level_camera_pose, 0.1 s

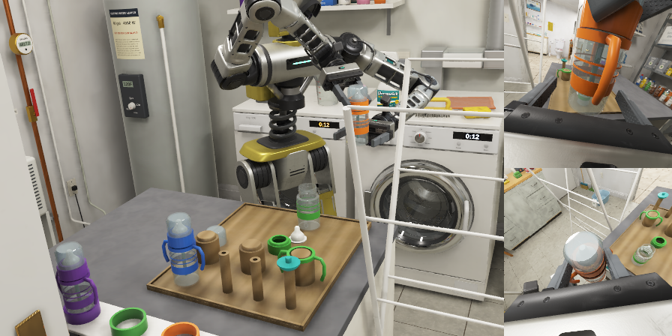R 258 357 1386, 34 58 -74, -91 0 -41, 57. L 251 459 1376, -67 1 -74, -74 0 67, 110. Base. Camera 655, -3 36 93, 100 8 0
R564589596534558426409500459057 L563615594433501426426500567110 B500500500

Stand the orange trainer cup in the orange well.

R564589596534558426409500459047 L563615594433501426426500567109 B500500508
